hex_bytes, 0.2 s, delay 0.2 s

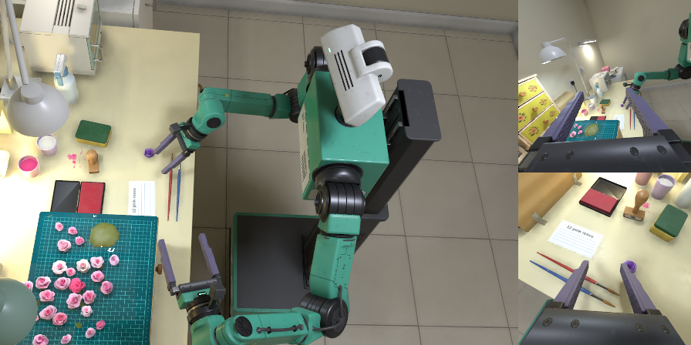R -70 1533 862, -58 77 -25, -39 0 92, 60. L 5 1177 465, -32 7 95, 93 23 30, 80. Camera 1589, 12 87 48, 99 -14 0

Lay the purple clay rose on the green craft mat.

83D93D7DB7A47FB86E3FF800800800800800800000
